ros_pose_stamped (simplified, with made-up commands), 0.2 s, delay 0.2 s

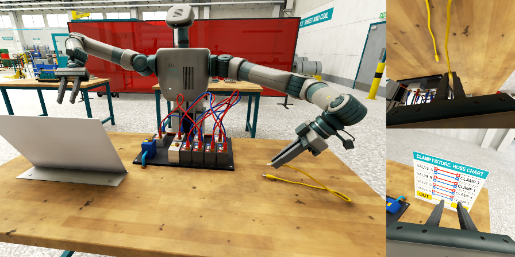R 515 -427 1130, 73 16 -67, 21 -98 0, 40. L 639 425 965, -17 -59 -79, 98 -14 -10, 13. Base. Camera 1287 225 1327, -93 -13 -36, -14 99 0
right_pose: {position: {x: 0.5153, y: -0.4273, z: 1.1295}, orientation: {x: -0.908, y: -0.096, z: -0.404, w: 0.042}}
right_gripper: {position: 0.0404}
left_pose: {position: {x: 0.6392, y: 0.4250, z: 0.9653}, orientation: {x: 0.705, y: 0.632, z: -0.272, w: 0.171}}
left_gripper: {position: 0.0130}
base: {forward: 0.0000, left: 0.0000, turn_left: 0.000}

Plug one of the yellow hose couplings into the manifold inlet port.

right_pose: {position: {x: 0.5154, y: -0.4278, z: 1.1294}, orientation: {x: -0.909, y: -0.096, z: -0.404, w: 0.043}}
left_pose: {position: {x: 0.6477, y: 0.3489, z: 1.0699}, orientation: {x: 0.689, y: 0.687, z: -0.225, w: 0.056}}
left_gripper: {position: 0.0004}
base: {forward: 0.0001, left: -0.0002, turn_left: 0.000}
